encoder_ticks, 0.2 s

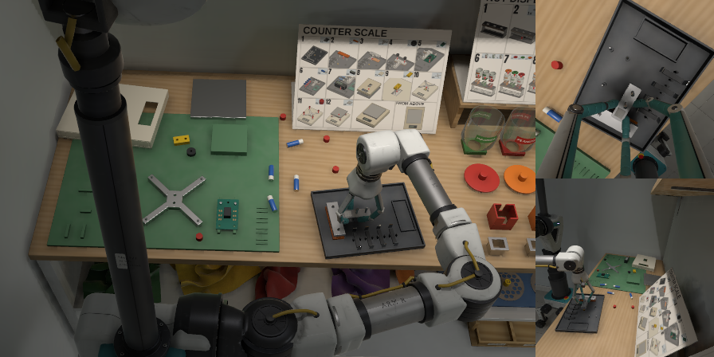R joints 90 76 -85 95 -92 84 9, 527 -415 825, 6 2 -100, -98 -18 -7, 28, tips 0 -19 202, 18 12 199, -17 12 199. Torso joints 256. Base. Camera -349 -182 2161, 59 -1 -81, 5 -100 5
3077,2909,1076,3131,1001,3007,2151,28,0,-19,202,18,12,199,-17,12,199,256,0,0,2048

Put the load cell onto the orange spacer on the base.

3068,2909,1072,3131,997,2995,2151,13,0,4,195,10,-5,195,-9,-4,195,256,0,0,2048
